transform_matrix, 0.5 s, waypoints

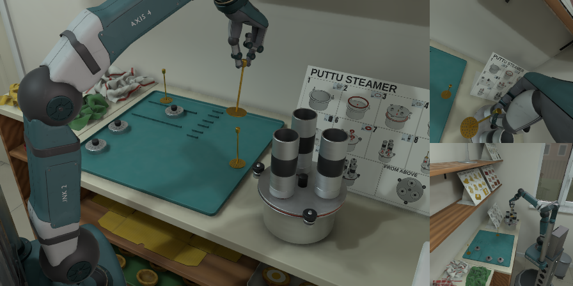R 493 82 398, -11 -1 -99, 98 14 -11, 1, tips 15 35 124, 16 57 125, 7 45 63. Base. Camera 60 -690 781, 35 75 -56, 90 -43 -2
matrix: -0.138 0.984 -0.113 0.493 0.990 0.138 -0.009 0.082 0.007 -0.113 -0.994 0.398; gripper: 0.001; thumb: 0.015 0.035 0.124; index: 0.016 0.057 0.125; middle: 0.007 0.045 0.063
base: 0.000 0.000 0.000

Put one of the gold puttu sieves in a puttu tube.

matrix: 0.107 0.994 -0.001 0.532 0.994 -0.107 0.002 -0.038 0.002 -0.001 -1.000 0.398; gripper: 0.000; thumb: 0.017 0.046 0.121; index: 0.018 0.046 0.121
